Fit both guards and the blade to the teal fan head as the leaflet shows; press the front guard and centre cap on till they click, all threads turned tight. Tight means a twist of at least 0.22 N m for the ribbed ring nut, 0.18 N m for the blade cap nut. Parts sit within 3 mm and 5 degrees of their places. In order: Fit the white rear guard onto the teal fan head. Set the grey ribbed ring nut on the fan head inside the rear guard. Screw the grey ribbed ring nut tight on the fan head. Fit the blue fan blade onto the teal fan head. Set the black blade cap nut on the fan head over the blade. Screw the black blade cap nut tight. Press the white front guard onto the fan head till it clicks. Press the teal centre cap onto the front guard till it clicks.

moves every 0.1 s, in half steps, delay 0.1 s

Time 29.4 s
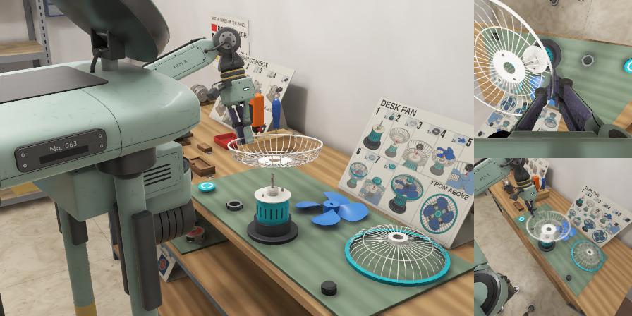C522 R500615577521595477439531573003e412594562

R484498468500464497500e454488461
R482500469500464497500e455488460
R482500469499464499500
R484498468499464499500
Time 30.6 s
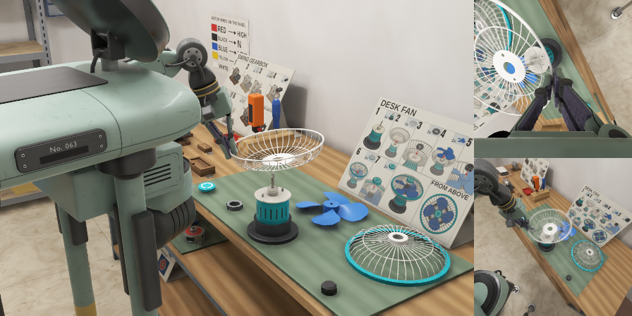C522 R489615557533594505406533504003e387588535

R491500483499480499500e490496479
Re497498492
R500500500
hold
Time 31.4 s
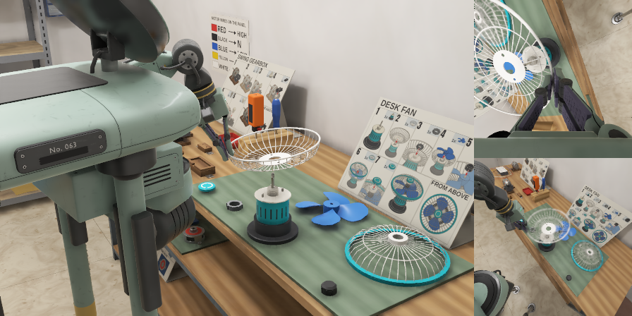C522 R488615555532594506405532499003e385589533

R504500537503534503500
R508500535502534504500
R509500534503534503500
R511500535503534503500e529510536
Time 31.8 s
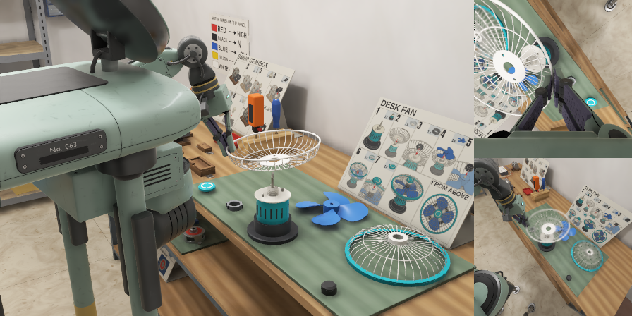C522 R489615563531595498408530524003e390594543

R512500534503534503500e530506535
R515500531503534503500
R516500529504534501500
R519500529504534501500
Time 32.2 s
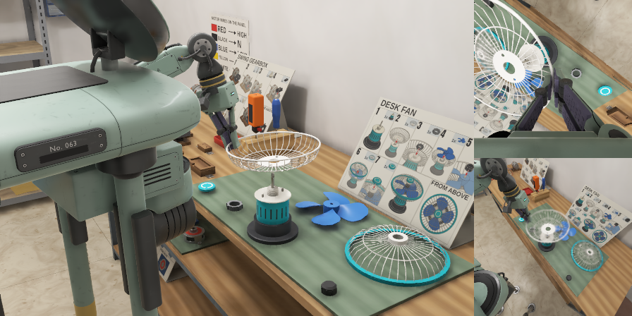C522 R492615571527596493417527548003e396597551

R520500528504534501500e537504530
R523500525504534501500e534486519
R525500524504534501500e531476513
R526498522504534501500e536484518
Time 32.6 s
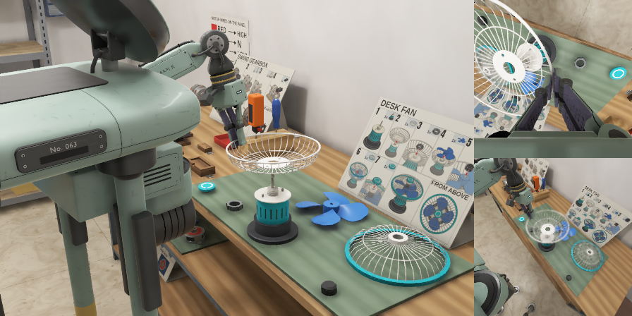C522 R496616576523597489430525567003e404597558

R526500519503532500500e539498523
R529500519503534500500e540502525
R527500518504534501500e539488518
R527500515506532500500e531478508
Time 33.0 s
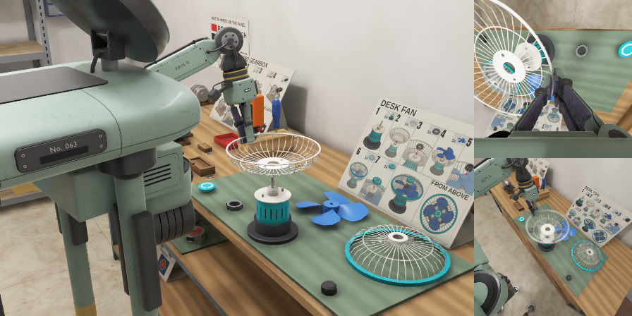C522 R502616581518597485452522585003e413595563

R524500509504526498500e527484506
R514500505501514499500
hold
hold
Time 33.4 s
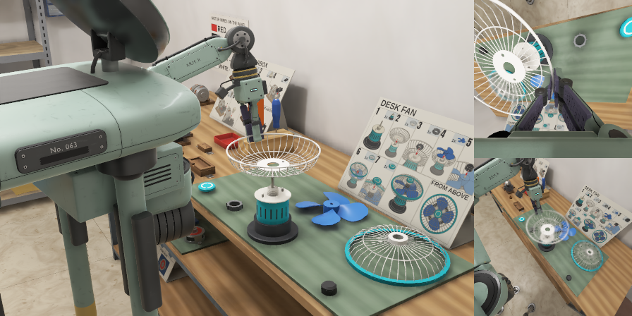C522 R506616583516598485466520592003e418592564

hold
R500520500499502501500
R500542500
R501554501
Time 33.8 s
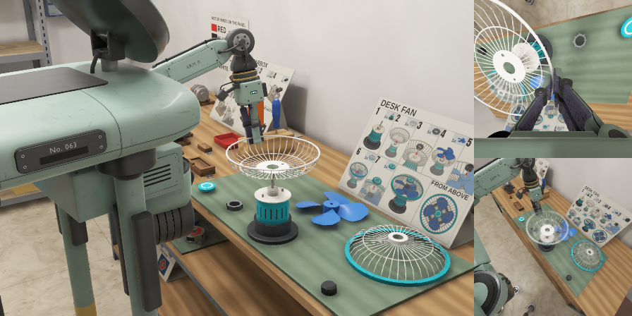C522 R506619583515598485467519592003e418593565

R499552501e489524503
R500544500e490518502
R500534500e493516502
R500526500e493516502
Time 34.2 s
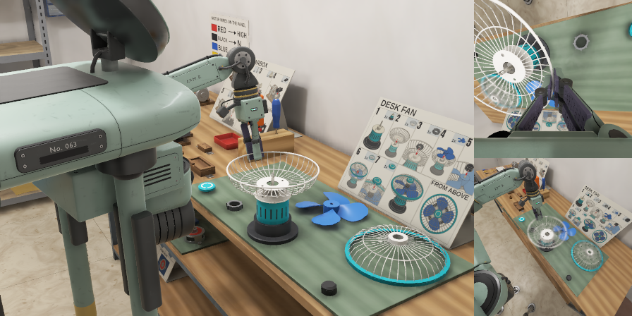C522 R506629584515598485467520592003e416599566

R497522500e496512502
R499520499e494510500
R500518500
R500510500
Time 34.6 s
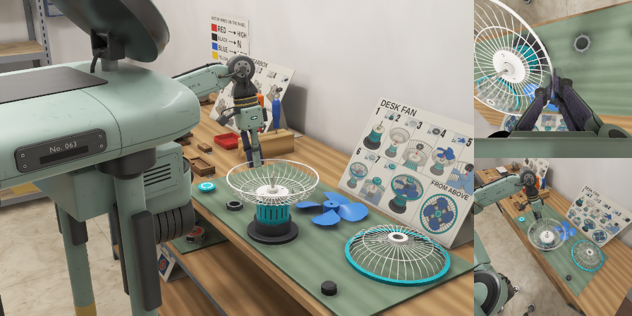C522 R506634583515598485467520592003e415601566

R500504500
hold
hold
R500500500500500500520
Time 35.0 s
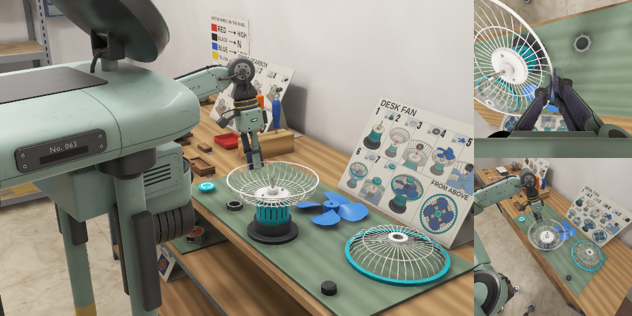C522 R506636584515598485467520592003e415602566

hold
hold
hold
hold
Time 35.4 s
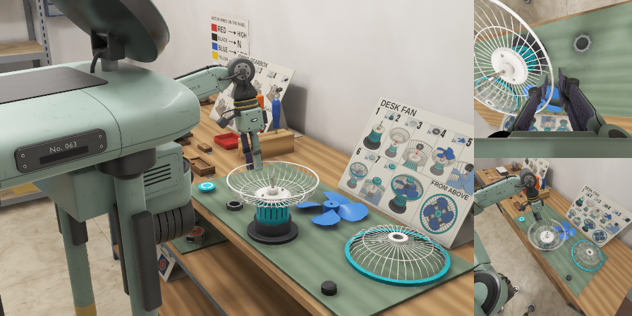C522 R506636584515598485467520592023e415602566

hold
R499490501
R496470504
R487452510501502501535
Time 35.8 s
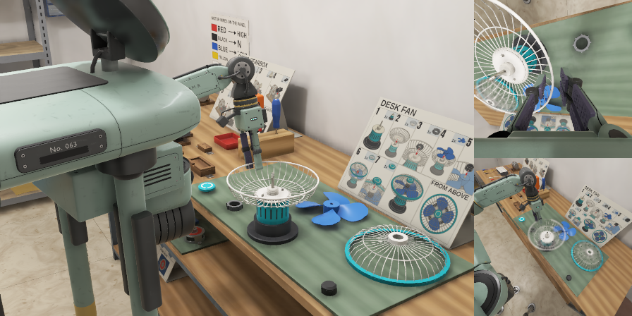C522 R506634584515598485467520592026e415602566

R476442516504506504500e503466491
R464458523506508506500e495468487
R452494527507510507500e477474478
R450538527509512508500e467486477
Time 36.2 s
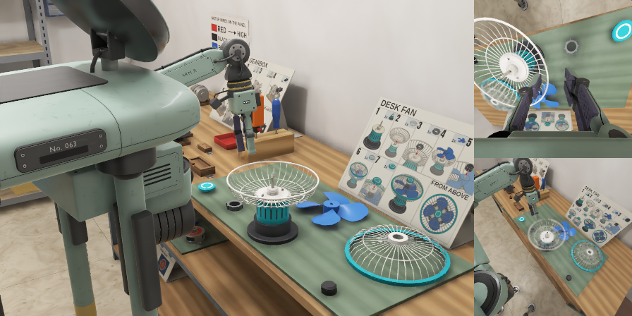C522 R501624587512598487470516594042e415596564

R457572519512514511500e467510485
R471592513513514510500e474530495
R486596509513514510500e483534500
R494586503511512508500e489530503
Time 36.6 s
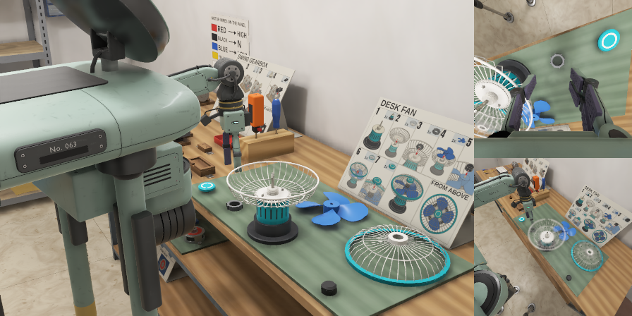C522 R492638591505600493479507597061e408598561

R499566501509508505500e496522504
R500540500506504503500
R500516500
hold
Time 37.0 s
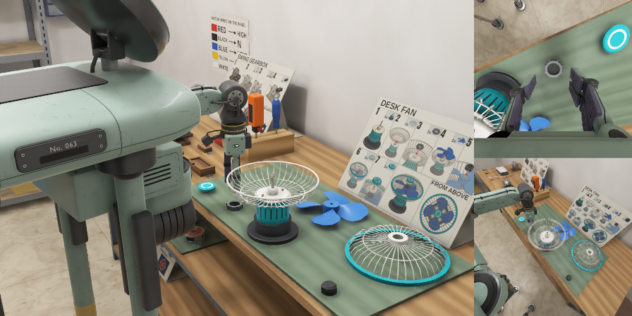C522 R491652592500600500485500599061e407603561

hold
R499524499
R497548500
R499550501
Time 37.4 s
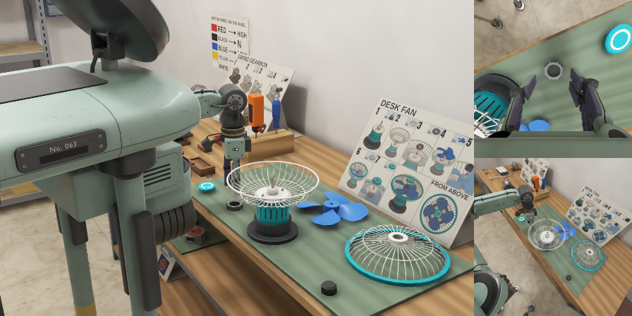C522 R491655592500600500485500599061e406604562

R499542501
R499534501e497510500
R500530500500500500472
R500516500
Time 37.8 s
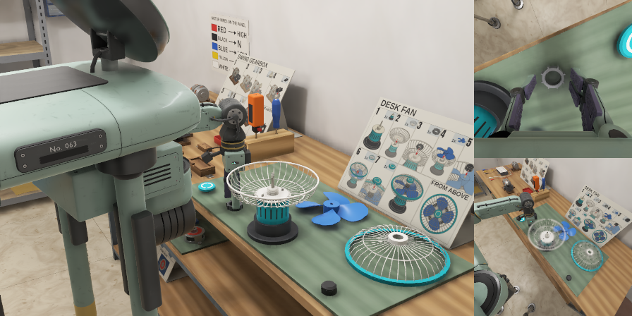C522 R491665592500600500485500599061e406609562

hold
hold
hold
hold
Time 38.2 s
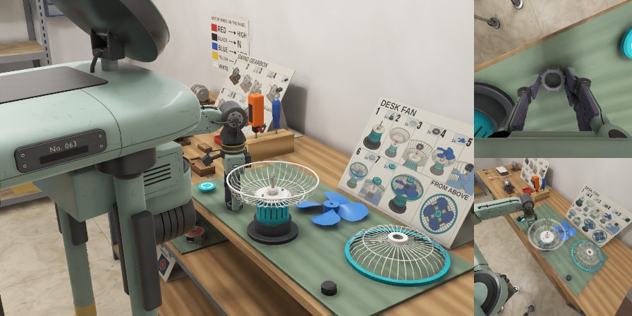C522 R491667592500600500485500599045e406610562

hold
hold
R499498501
R496482504500496500500
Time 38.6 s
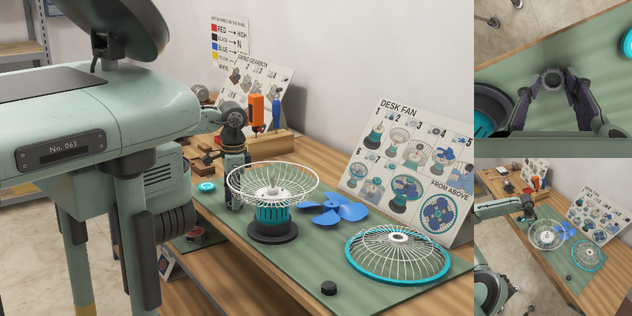C522 R491667592500600500485500599044e406610562

R495460509500488500500
R490438513500468500500
R488422516500446500500e503450489
R490412513500428500500e504436484
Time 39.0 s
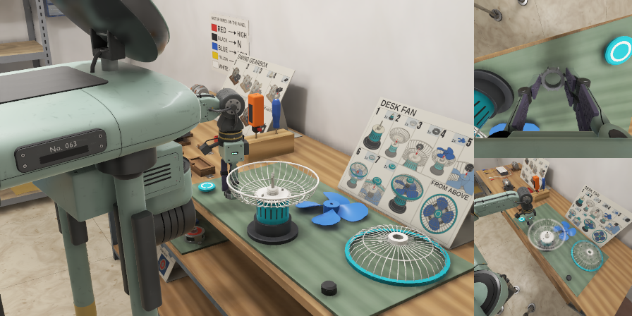C522 R489656594500600500468500595044e405606561

R496404507500414500500e509428481
R506402494500406500500e515422478
R516410477500406500500e519440485
R529422458500402500500e523474502
